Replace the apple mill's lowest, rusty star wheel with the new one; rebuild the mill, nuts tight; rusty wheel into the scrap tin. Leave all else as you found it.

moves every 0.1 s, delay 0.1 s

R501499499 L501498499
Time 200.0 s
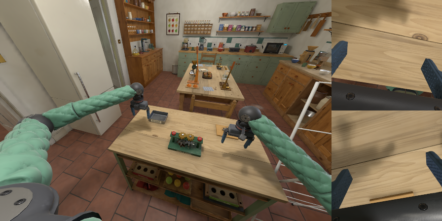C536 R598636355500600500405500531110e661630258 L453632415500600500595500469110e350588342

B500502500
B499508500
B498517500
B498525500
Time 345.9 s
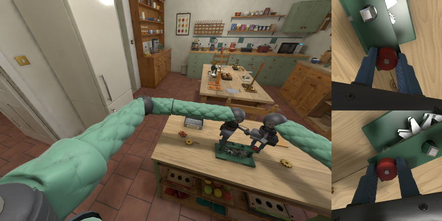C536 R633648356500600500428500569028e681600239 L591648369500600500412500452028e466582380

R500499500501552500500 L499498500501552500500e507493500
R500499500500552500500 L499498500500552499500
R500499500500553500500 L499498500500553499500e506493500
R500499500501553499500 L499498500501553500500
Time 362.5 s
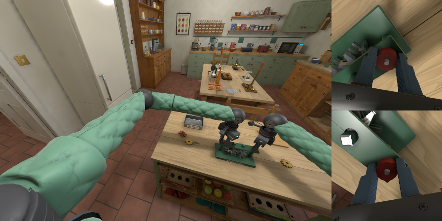C536 R633648356500600500577500564036e678609238 L591648369500600500461500592034e466575380

hold
R499498499500499499500
L498498499500499499500
R498498500500484500500 L498498499500485499500
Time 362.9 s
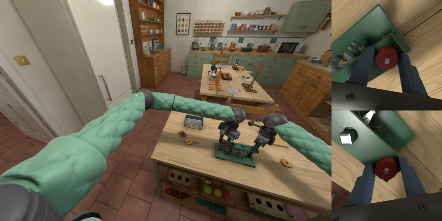C536 R633648356500600500574500567037e677609238 L591648369500600500458500591037e466575380

R498498500500464500500 L499498499500465500500
R499498499500453500500 L499498499500453500500e507511497
R499498499500449500500 L499499499500449500500
R499498499500449500500 L499498499500449500500e505511497
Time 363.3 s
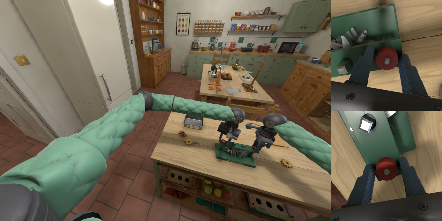C536 R633648356500600500524500597037e679606239 L591648369500600500415500552037e466578380

R499498499500449500500 L499499499500448500500
R499497500500449500500 L499498499500449500500
R499498499500448500500e502492506 L498499499500449500500e504511497
R499499499500450500500 L498498500500450500500
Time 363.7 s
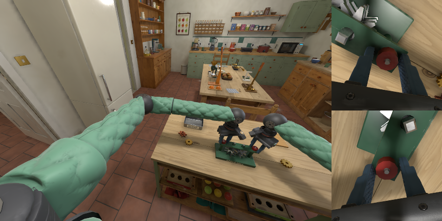C536 R633648356500600500449500586037e680601239 L591648368500600500402500478037e465582379

R499498500500450500500 L499498500500449500500
R498498499500449500500 L499499499500449500500
R499497499500449500500 L499499499500449500500e505512496
R499498499500448500500 L499498499500448500500
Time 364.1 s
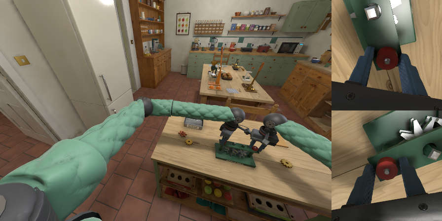C536 R633648356500600500404500528037e682598239 L591648369500600500445500417037e465587378

R499498500500450500500 L499498499500450500500
R498499500500450500500e501494506 L498500499500450500500e505515495
R498499499500449500500 L499499499500449500500
R499498499500448500500 L499498499500448500500
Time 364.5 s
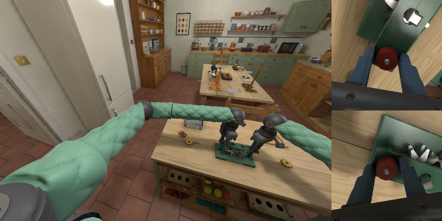C536 R633648356500600500411500454037e683594239 L591648369500600500517500401037e465592377

R499498499500449500500 L499499499500449500500e505514495
R499498499500449500500 L499498500500449500500
R499498500500450500500 L498498499500450500500
R499497500500450500500 L498498499500450500500
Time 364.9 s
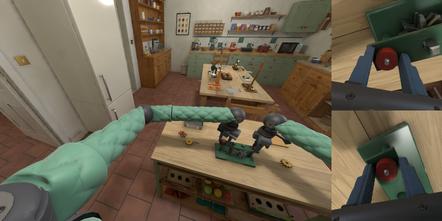C536 R633648356500600500467500406037e683592240 L591648369500600500580500440037e465598375

R498498499500449500500e500494505 L499499499500449500500e505517493
R499498499501465500500 L499499499500465500500
R499498499501484499500 L499498500501484500500
R499499499
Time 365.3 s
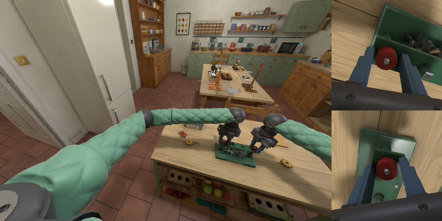C536 R633648356500600500518500402037e684590240 L591648369500600500599500488037e465603373

R499498500500500500500
hold
R498498499500500500463 L498499499500501500463
hold
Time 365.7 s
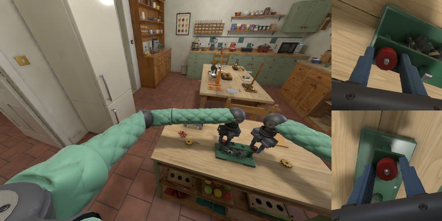C536 R633648356500600500518500402037e684590240 L591648369500600500599500488037e465603373

L499498499
hold
R499498499500501500500
R499498499500514500500 L499498499500514499500
R499498499500533500500 L499498499500535499500
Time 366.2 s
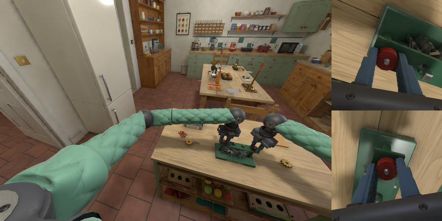C536 R633648356500600500516500401028e684590240 L591648369500600500599500485028e465602374

R499498499500544500500 L499498499500547500500
R499498499500546500500 L499498499500549500500e504484505
R499498499500547500500 L499498499500549500500
R499498499500547500500e497507505 L499498499500549500500
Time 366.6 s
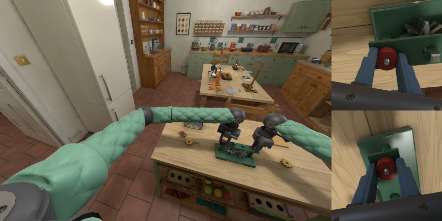C536 R633648356500600500454500411028e683593239 L591648368500600500568500427028e465595376

R499498500500548500500 L499498499500550500500
R499498500500547500500 L499498499500550500500
R499498500500547500500 L499498499500550500500e506488502
R499498499500547500500 L499498499500549500500
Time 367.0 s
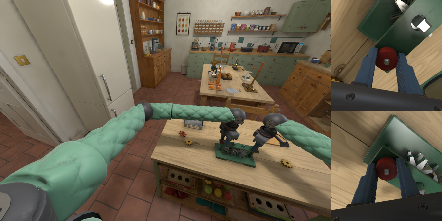C536 R633648356500600500407500463028e683595239 L591648369500600500500500400028e465590378

R499498499500546500500 L499498499500549500500
R499498499500547500500 L499498500500551500500e505488502
R499498499500533500500 L499498500500550500500
R499498500500515500500 L499498500500550500500
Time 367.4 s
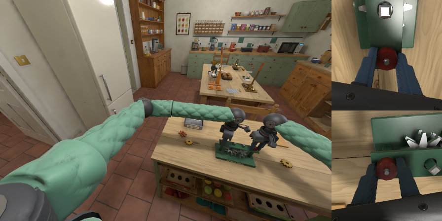C536 R633648356500600500404500529028e682598239 L591648368500600500433500426028e465584379

L499498500500543500500
L499498500500535500500
L499498500500530500500
L499498500500528500500e506494500
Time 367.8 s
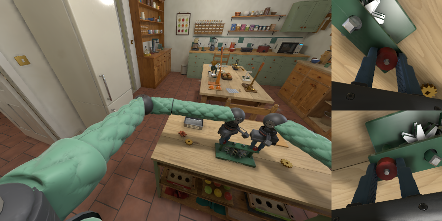C536 R633648356500600500406500535028e682599239 L591648369500600500403500477028e465582379

L499498500500528500500
L499498500500529500500
L499498500500524500500
R499498499500500500500 L499498499500490500500
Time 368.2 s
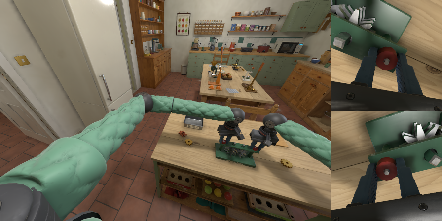C536 R633648356500600500406500535028e681598239 L591648369500600500401500516028e466579380

L499498498500481500500
hold
hold
hold
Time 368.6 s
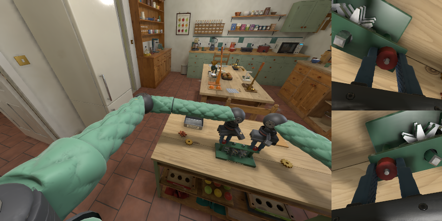C536 R633648356500600500406500535028e682598239 L591648369500600500400500504028e466580380

R499498500500513500500
R499498500500526500500
R499498500500532500500
R499498500500532500500
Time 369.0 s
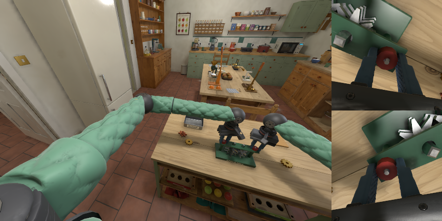C536 R633648356500600499421500562028e681600239 L591648369500600500400500504028e466580380

R499498499501531500500
R499498499501529500500
R499498499500528500500
R499498500500527500500e497505506 L498499499
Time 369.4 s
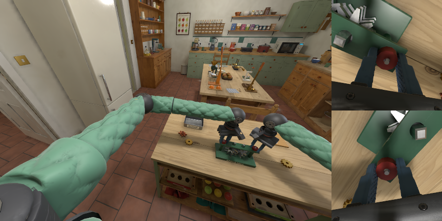C536 R633648355500600500455500589028e680603238 L591648368500600500400500504028e466580379

R499498500500528500500
R499498499500528499500
R499498499500522499500
R499498499500492500500 L498498499500500500500
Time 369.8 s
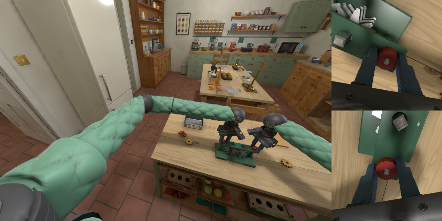C536 R633648356500600500489500599029e679604238 L591648368500600500400500503028e465580379

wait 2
R498498499
hold
R498498499500499500534 L499498499500500500534
hold
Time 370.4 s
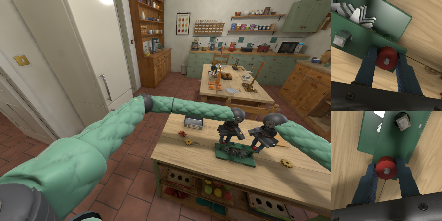C536 R633648356500600500478500598028e679603238 L591648368500600500400500503028e465580379

hold
hold
L499499500
hold
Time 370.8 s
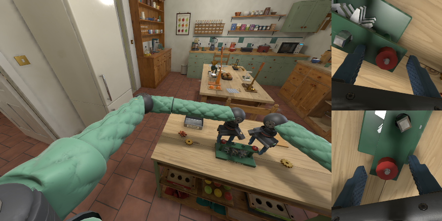C536 R633648356500600500477500597062e680604239 L591648369500600500400500503062e466580380

R499494500 L498494499
R499483499 L498482499
R502474498 L494473501
R510474497 L484472506501501501500
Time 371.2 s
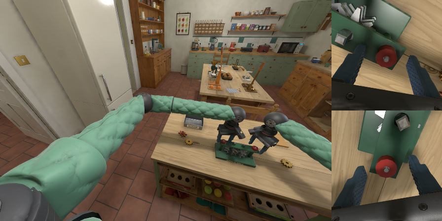C536 R633643356500600500477500597062e680602239 L591643368500600500400500503062e464577380

R521482496501501500500 L470480511501502501500
R534495494501503500500 L458494516500503500500e465498505
R543507492500504500500 L450508519499504500500e456503504
R545515491499503500500 L448516520499504500500
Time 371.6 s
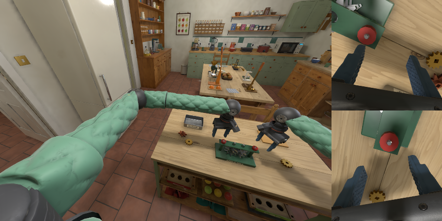C536 R645639354500600501480499598062e683597232 L577638374499600501400499507062e448575383

R543517492500503500500e503496486 L451520519500504500500
R543520492500503499500e503495488 L453524518500504500500
R544522492500503499500e501500491 L453528518500503500500
R542523492500503500500e500503493 L455531517500503500500
